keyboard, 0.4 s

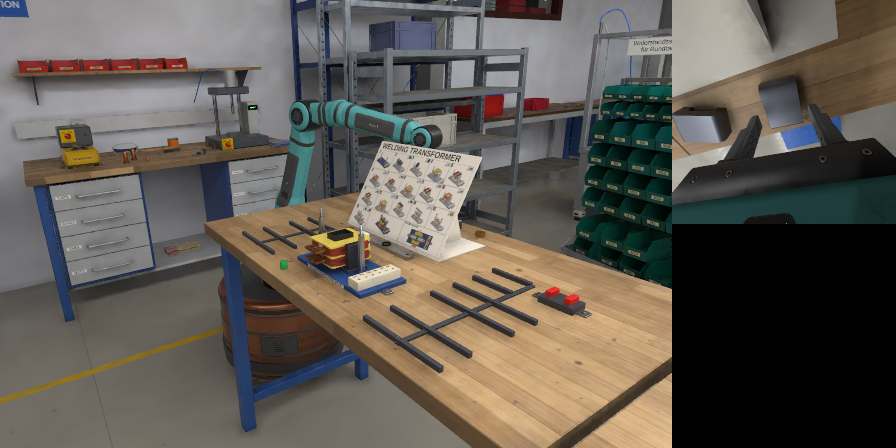R 293 446 1569, 0 100 0, -48 -1 88, 66. Base. Camera 495, -1 31 95, 100 3 0

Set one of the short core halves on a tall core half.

> f17 w1
